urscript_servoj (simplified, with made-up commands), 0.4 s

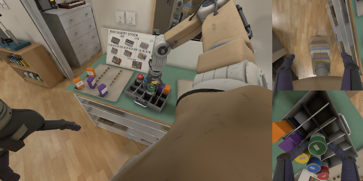R joints -45 116 9 112 -44 -5 66, 311 -507 86, 11 -8 -99, 51 86 -1, 60, tips 0 -39 146, 0 38 146. L joints 123 -3 -87 101 -84 32 -73, 283 24 310, 0 0 -100, 0 -100 0, 126, tips 0 75 146, 0 -74 147. Torso joints 502. Base. Head -50 48. Camera 71 -63 609, 43 -51 -75, -77 -64 0
right: servoj([-0.7865, 2.0179, 0.1622, 1.9509, -0.7752, -0.0839, 1.1589])
right: rq_move(133)
right: set_thumb([0.000, -0.039, 0.146])
right: set_index([0.000, 0.038, 0.146])
left: servoj([2.1539, -0.0546, -1.5219, 1.7715, -1.4597, 0.5514, -1.2699])
left: rq_move(0)
left: set_thumb([0.000, 0.075, 0.146])
left: set_index([0.000, -0.074, 0.147])
set_torso([0.502])
set_base([0.000, 0.000, 0.0000])
set_head([-0.8723, 0.8378])

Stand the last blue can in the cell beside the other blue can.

right: servoj([-0.5264, 1.9664, 0.0582, 1.9823, -0.9143, -0.0202, 1.1393])
right: rq_move(122)
right: set_thumb([0.000, -0.042, 0.146])
right: set_index([0.000, 0.041, 0.146])
left: servoj([2.1543, -0.0550, -1.5212, 1.7723, -1.4598, 0.5514, -1.2686])
set_base([0.000, 0.000, -0.0001])
